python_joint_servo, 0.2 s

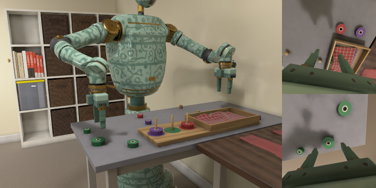R joints 36 75 -49 89 101 -87 -39, 399 -514 870, 0 -1 -100, 97 -25 0, 75. L joints 59 28 -56 85 101 -125 -16, 517 187 919, -1 -1 -100, 97 -24 0, 62. Torso joints 368. Base. Camera 1180 -948 1155, -75 63 -20, 64 77 -2
right.servo_j([0.637, 1.304, -0.855, 1.559, 1.765, -1.517, -0.673])
right.gripper.move(0.075)
left.servo_j([1.034, 0.497, -0.971, 1.489, 1.765, -2.179, -0.280])
left.gripper.move(0.062)
torso.move(0.368)
base.move(0.000, 0.000, 0.000)

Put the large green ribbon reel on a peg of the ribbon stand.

right.servo_j([0.613, 1.302, -0.857, 1.532, 1.753, -1.478, -0.712])
